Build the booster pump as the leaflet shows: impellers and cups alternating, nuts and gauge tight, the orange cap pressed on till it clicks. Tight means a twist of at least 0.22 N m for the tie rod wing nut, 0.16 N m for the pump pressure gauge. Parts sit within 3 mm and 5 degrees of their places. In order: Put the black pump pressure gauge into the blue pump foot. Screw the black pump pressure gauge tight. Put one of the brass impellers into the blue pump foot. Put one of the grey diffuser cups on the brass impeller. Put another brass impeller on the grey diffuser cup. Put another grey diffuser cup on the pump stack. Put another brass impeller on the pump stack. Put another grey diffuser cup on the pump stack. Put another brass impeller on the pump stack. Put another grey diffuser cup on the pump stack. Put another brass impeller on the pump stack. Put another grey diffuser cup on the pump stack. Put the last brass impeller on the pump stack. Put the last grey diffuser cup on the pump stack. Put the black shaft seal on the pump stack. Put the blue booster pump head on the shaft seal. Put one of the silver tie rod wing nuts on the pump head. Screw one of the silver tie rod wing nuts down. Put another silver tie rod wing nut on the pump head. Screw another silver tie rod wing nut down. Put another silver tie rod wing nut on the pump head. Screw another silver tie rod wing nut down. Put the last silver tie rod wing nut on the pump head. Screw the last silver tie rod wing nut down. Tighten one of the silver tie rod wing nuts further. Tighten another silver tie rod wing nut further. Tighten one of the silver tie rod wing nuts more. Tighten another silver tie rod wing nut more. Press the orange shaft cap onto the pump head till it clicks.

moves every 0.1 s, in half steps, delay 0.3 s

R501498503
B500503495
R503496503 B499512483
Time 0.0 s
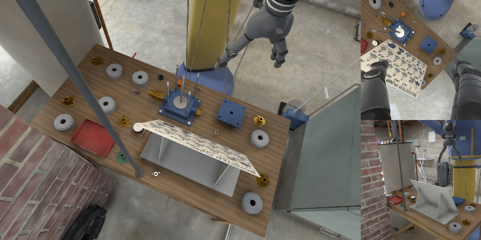C565 R556621353500600500598500519152t500408677i515590678m485590678e458499384

B498524468
B498535454
B498543442
B498548435
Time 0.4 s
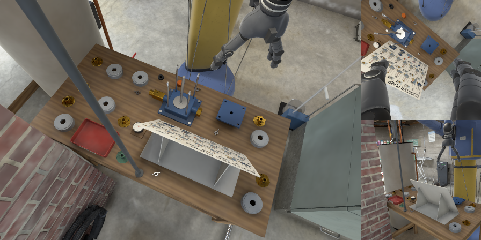C565 R552621354500600501599500515152t500408677i515590678m485590678e457499387

B498551432
B498550433
B498545439
B498539449
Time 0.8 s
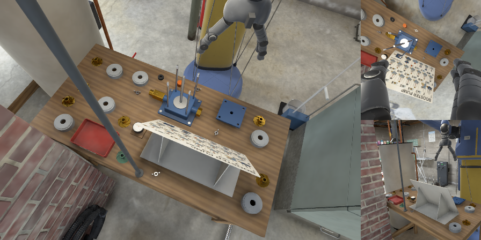C565 R542620365500600500600500497152t500408677i515590678m485590678e454499412

B498529462
B498517477
hold
hold
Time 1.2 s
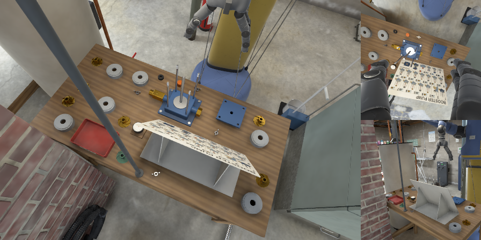C565 R533621376500600500598500480152t500408677i515590678m485590678e454499440

hold
hold
hold
hold
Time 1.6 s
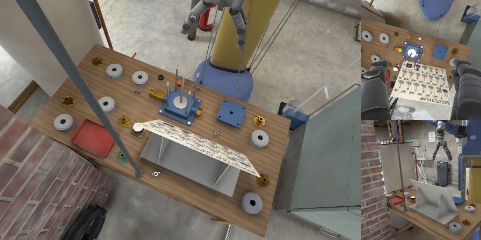C565 R531621378501600500597499477152t500408677i515590678m485590678e454499447

hold
hold
hold
hold
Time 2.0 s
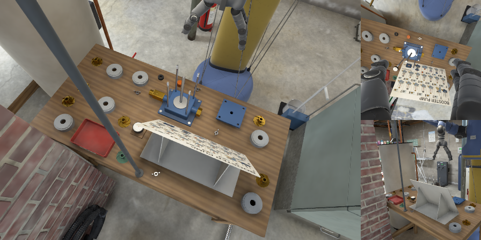C565 R532621378500600500597500477152t500408677i515590678m485590678e455499446

R504490501t500506500i500494500m500494500
R502482501t500512500i500488500m500488500
R489476494500496500500t500511500i500489500m500489500
R475474486500490500500t500509499i500490499m500490499
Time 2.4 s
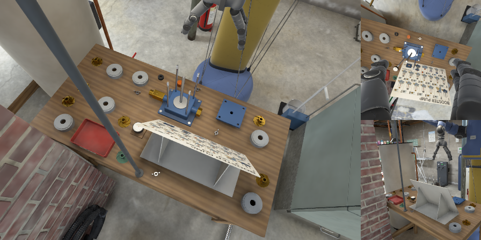C565 R532621378500600500597500477152t500409677i515590678m485590678e455499446

R456474475500484500500t500507499i500489499m500489499
R439476464500480500500t500506500i500489500m500489500
R421482453499474502500t500506500i500488500m500488500e492496516
R411492447499468502500t500507500i500488500m500488500e493498512
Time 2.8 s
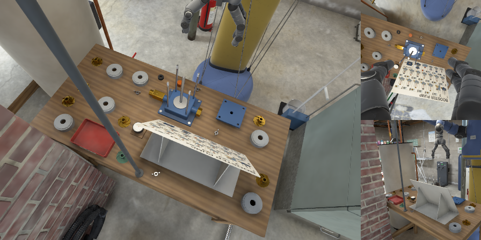C565 R527616375501600500598499483129t500423677i515574678m485574678e454498449

R408498444499466502500t500508500i500488500m500488500e491506507
R409508446499466502500t500508500i500488500m500488500e494510498
R418526452499466502500t500509500i500495500m500495500e498516489
R428544458497466501500t500509500i500495500m500495500e498526482
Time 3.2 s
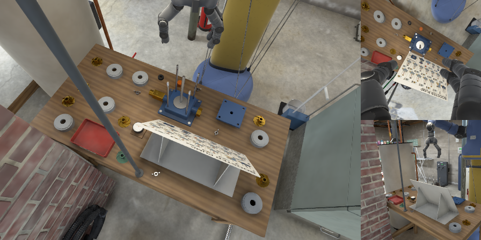C565 R509613364501600501600499504105t500431677i515559678m485559678e452497452

R442566465497468503500t500510500i500496500m500496500e498536478
R453584472497468503500t500510500e491560473
R465592480497468501500t500501500i500496500m500496500e484576475
R470594484497470501500t500510499i500489499m500489499e488570474
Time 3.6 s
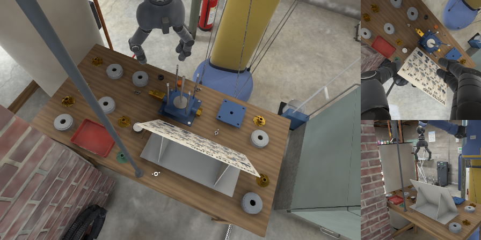C565 R491621353501600501595498530086t500442677i515551678m485551678e451500451

R474596484497470501500t500504500i500498500m500498500e498558471
R474604484497468501500t500512499i500495500m500495500e504558467
R472610483497466501500t500498500i500506500m500506500e507562464
R470612482497466501500i500505500m500505500e510562463
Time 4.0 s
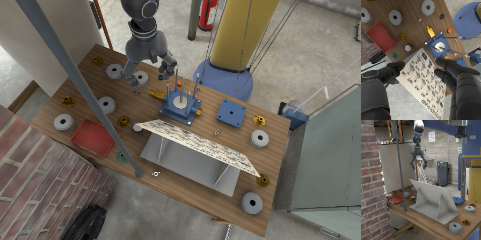C565 R482642348501600501586499552069t500451676i515543678m485543678e449512446

R468612482497466501500
R468610482497466501500
R470610482497468501500e507586471
R472604483496468500500e499606480
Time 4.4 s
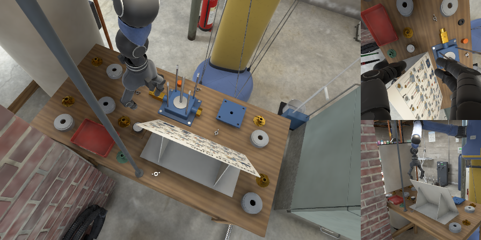C565 R475666344501600501569498572072t500452676i515547678m485547678e451524438

R475592486496472500500e495610492
R480576490497478501500e496600494
R488552493497484501500e500576496
R493530495497490501500e502550494
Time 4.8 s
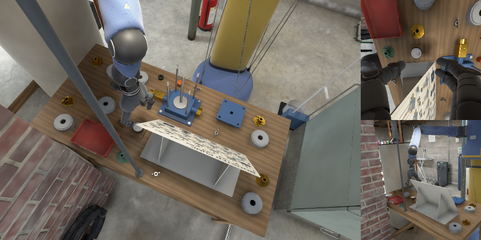C565 R467692339501600501548499588074t500451676i515548678m485548678e452546432

R500516500497494501500e502530494
Re501518496
hold
hold
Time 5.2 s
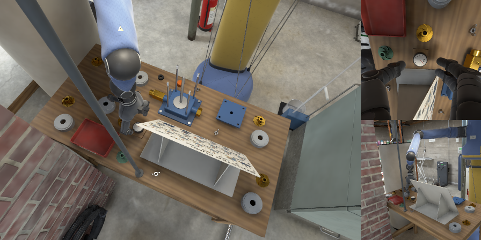C565 R464700338501600501540499592074t500451676i515548678m485548678e452556431

hold
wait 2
R505494504
R505492504
hold
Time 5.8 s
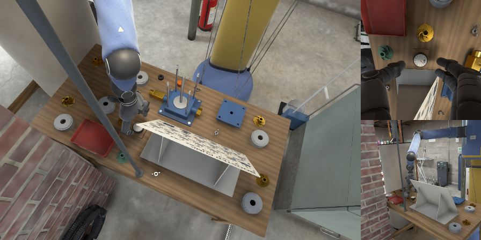C565 R464701338500600500539500592074t500451676i515548678m485548678e452557432

hold
hold
R504504501
R504514501
R503528499
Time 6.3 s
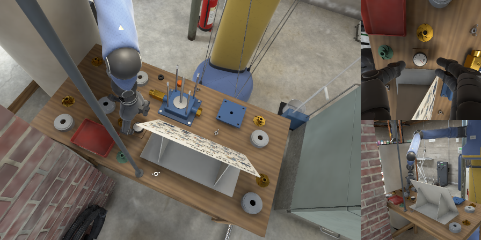C565 R465700338500600500539500592074t500451676i515548678m485548678e451557432

R503540499
R503546499
R504544500
R504530500
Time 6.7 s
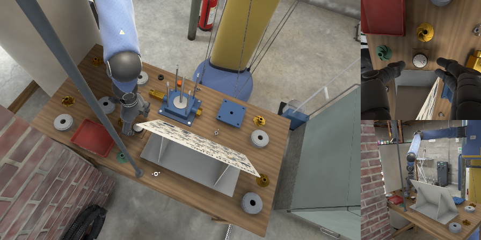C565 R465704338500600500539500592074t500451676i515548678m485548678e452559431

R502518501501500503500
hold
hold
hold
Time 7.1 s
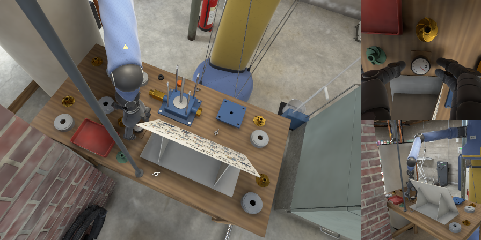C565 R465714337500600500539500592074t500451676i515548678m485548678e455566429

hold
Rt500504500i500496500m500496500
Rt500512500i500488500m500488500
Rt500512500i500488500m500488500
Rt500512500i500488500m500488500
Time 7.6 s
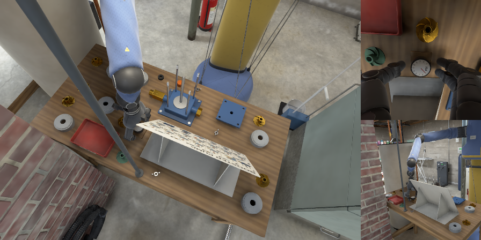C565 R465715337500600501539500592074t500451676i515548678m485548678e456566428

Rt500512500i500488500m500488500
Rt500503500i500497500m500497500
Rt500511497i500493498m500493498
Rt500521492i500485495m500486495
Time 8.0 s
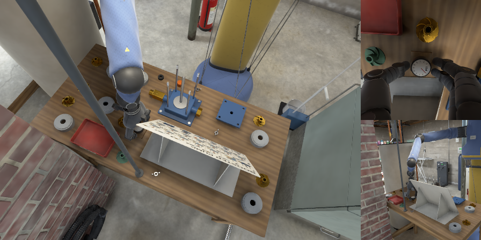C565 R465715337500600501539500592050t500463676i515536678m485536678e456566428

Rt500528489i500480493m500480493
R503496503t500526490i500480494m500481494
R503494503t500528490i500477494m500479494
R503488503i500478493
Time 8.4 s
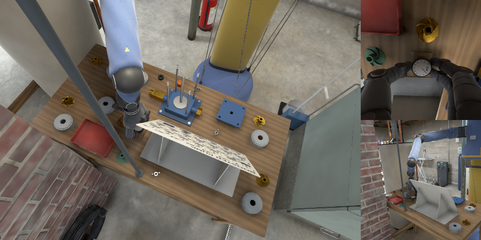C565 R465715337499600501539500592038t500469676i515531677m485530677e456566428

R503476503t500528489
R503456503
R503434503
R501412503t500527490i500479493m500480494e491454507
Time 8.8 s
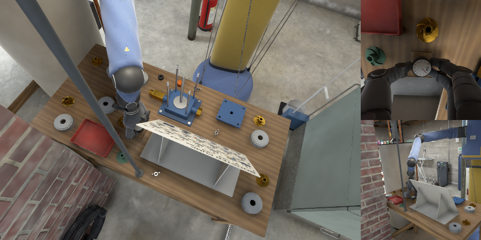C565 R465714337499600501539500592037t500470676i515530677m485529677e456566428

R502394501
R502382501
R504374501501500498500e490434515
R505378504501496498500e496434511
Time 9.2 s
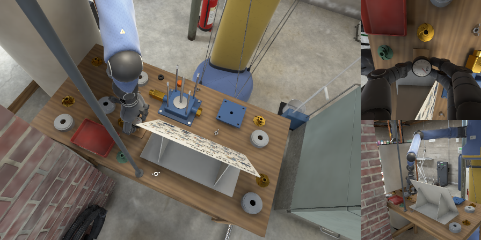C565 R465699337499600500539500592037t500470676i515530677m485529677e452558431

R505386508502490501500
R510406519502476501500
R515428529503460499500
R519454541503440499500
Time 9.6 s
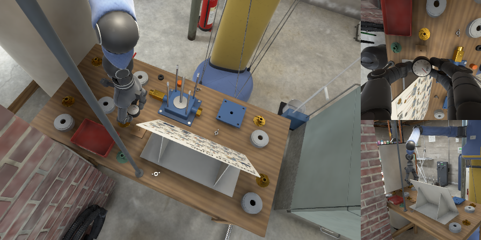C565 R465673338500600499537501593037t500470676i515530677m485529677e448542437

R523472552500424500500
R527486559500414500500e488468527
R530494563503410499500t500526490m500481494e482488530
R530496563503408499500e477506534
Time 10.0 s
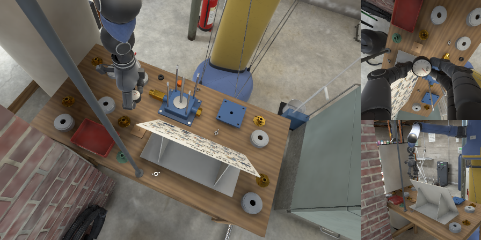C565 R468660345500600500501500600037t500470676i515530677m485529677e445531443

R530498563500408500500
R530496563500408500500e475510538
R529496564502406501500e476514536
R529500564502408501500e482502532
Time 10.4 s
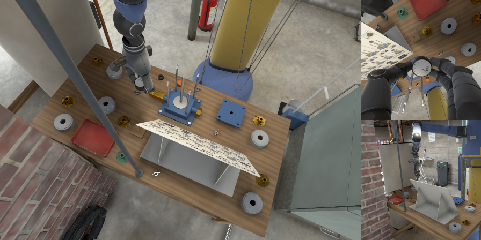C565 R474659358500600500437500577037t500470676i515530677m485529677e441527451

R529502560500412500500e488492527
R527518553501422498500e484518524
R520536542502438501500e484542515
R511562532502456501500
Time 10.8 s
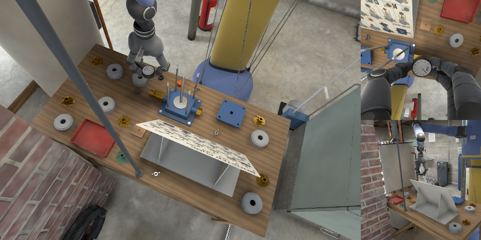C565 R480659372499600499402500517037t500470676i515530677m485529677e436527460

R510582519501472498500
R507600511501486498500
R505604504500496500500
R504592501e507550475
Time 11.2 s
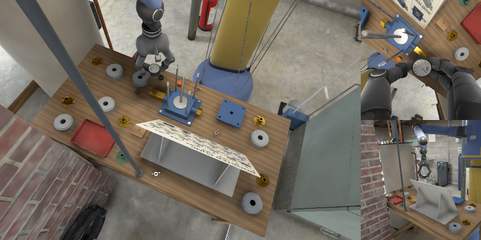C565 R483670380500600500403500475037t500470676i515530677m485529677e433533463

R503574503e508540479
R501548503
R503526503
R502508501
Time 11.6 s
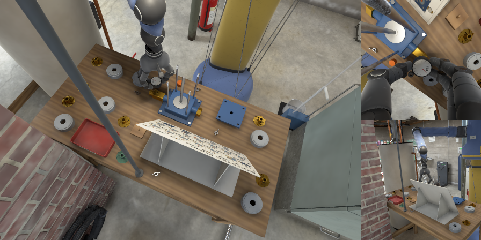C565 R484692381500600501404500471037t500470676i515530677m485529677e434544457

R502500501
hold
hold
R502498501
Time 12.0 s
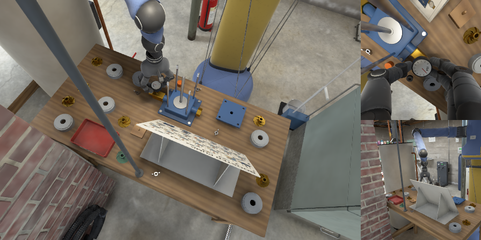C565 R483698381500600500404500471037t500470676i515530677m485529677e435548455

R504502501497500501500
R506506502497500503500
R506506502
R506506502499500502500
R506506502497500503500
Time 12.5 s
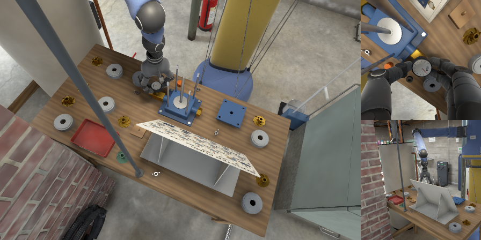C565 R484699381499600499404499471037t500470676i515530677m485529677e435548455

R504506501
R504504501
R504504501
R502506501
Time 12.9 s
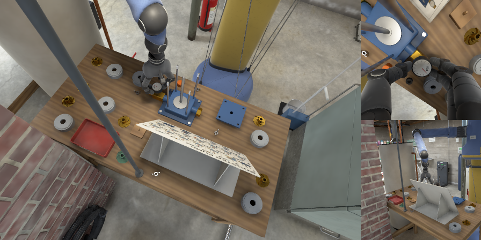C565 R484701381498600498404497471037t500470676i515530677m485529677e436550455

R501508503
R501506503
R501506503
R503496503
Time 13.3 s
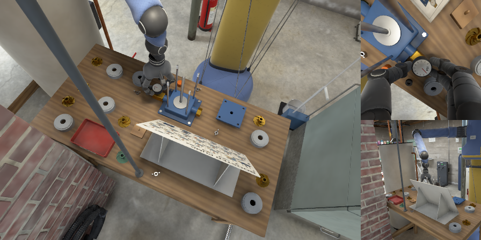C565 R484703381498600497404497471037t500470676i515530677m485529677e436551454

hold
R502498501
hold
hold
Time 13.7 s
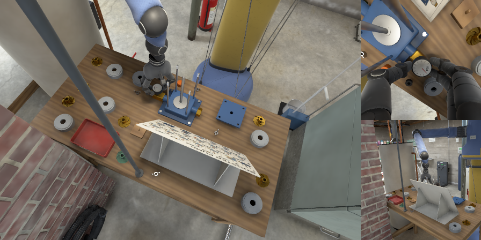C565 R485704381498600497404497471037t500470676i515530677m485529677e436551454

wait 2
R502498501
hold
R504498501
R505500504
R504500506
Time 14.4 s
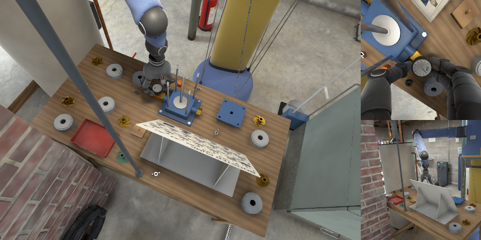C565 R484704381498600497404497471037t500470676i515530677m485529677e436551454

R502498507
hold
R499500504
R497500501
R498500499
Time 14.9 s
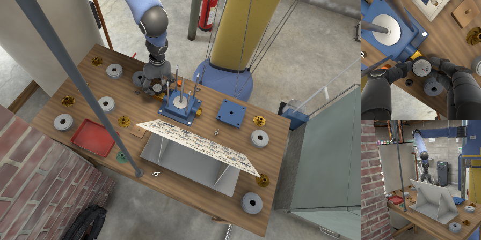C565 R485704382498600497404497471037t500470676i515530677m485529677e436552454

R501498498
R503496497
R505496498
R506498500
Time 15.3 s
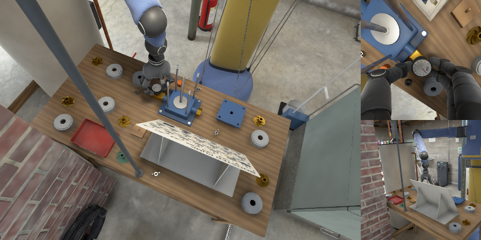C565 R484704382498600497404497471037t500470676i515530677m485529677e435552455

R504498501
R503498503
R503498503
hold
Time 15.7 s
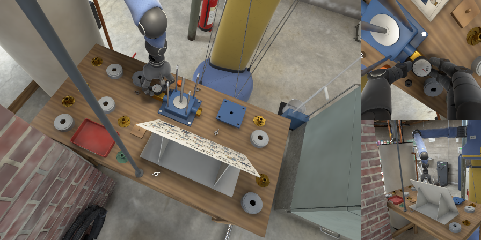C565 R484705381498600498404497471037t500470676i515530677m485529677e436552454

hold
hold
R504500501
R504502501502500501500
R502502501
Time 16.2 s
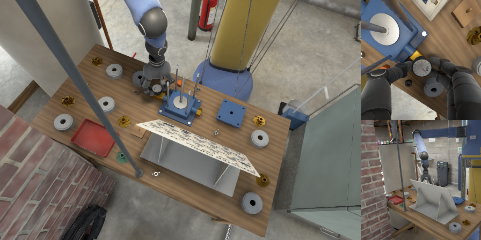C565 R484705381498600497404497471037t500470676i515530677m485529677e436552454

R502496501500500500500
hold
hold
R504496501
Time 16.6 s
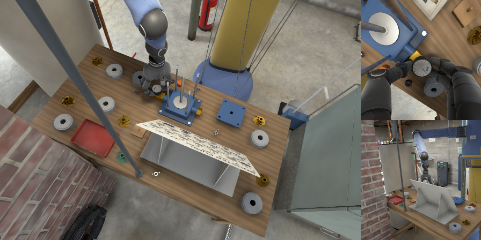C565 R484705381497600498404497471037t500470675i515530677m485529677e436552453

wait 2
R504496501501522496500i500478492
R503496499503550493500
R503496499502572494500
R503496499501588498500
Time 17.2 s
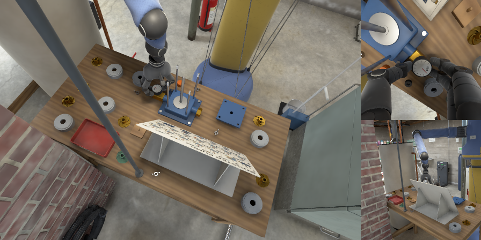C565 R484705381498600499403498478037t500470676i515530677m485529677e436553454

R503496499500594500500e495524509
R503496499500594500500
R502496501499594497500
R500498500499596497500e495522513
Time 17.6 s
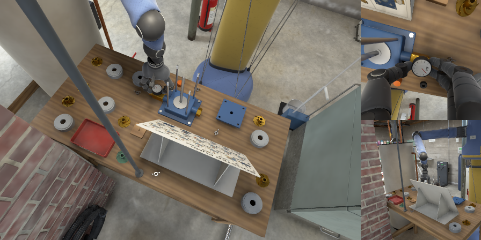C565 R484705381500600500405500531037t500469676i515529677m485529677e435557456

R499496502500596500500
R500496500498596499500t500528489i500478493m500480494
R499496502498594499500
R499496502500594500500e496520509
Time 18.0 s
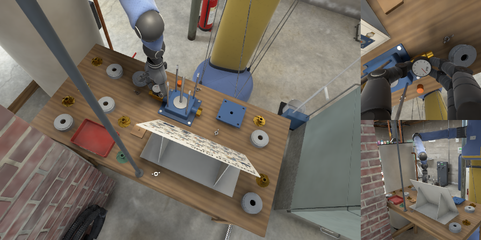C565 R484705381500600501458499591037t500469676i515529677m485529677e434562458

R499496502500594500500
R499496504497594501500
R499496504499594502500e495516513
R499496504500596500500
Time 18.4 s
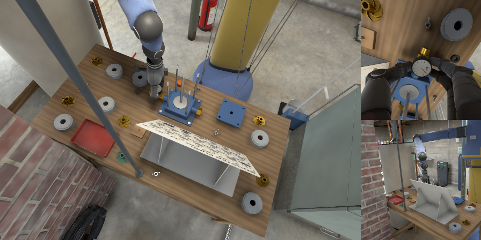C565 R484705380500600501520499598037t500469676i515529677m485529677e433566460

R500496504499596502500
R500496506499596502500e499520508
R500496506499594502500
R500496506499594502500
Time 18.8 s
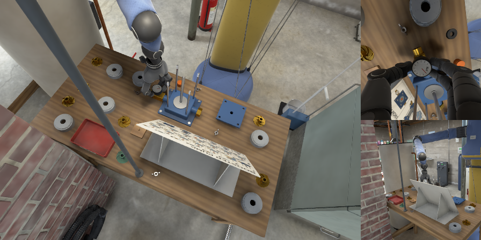C565 R484706381501600500580499560037t500469676i515529677m485529677e432570463

R502496507499594502500e500518506
R502496507500596500500
R502496507500594500500e501516503
R502496507501594503500
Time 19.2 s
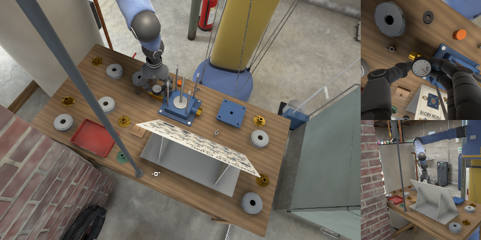C565 R483706381500600500600500492037t500470676i515530677m485529677e431574465

R504496506501594503500
R504496506500592500500e501512503
R502496505500564500500
R502496505t500527490m500480494
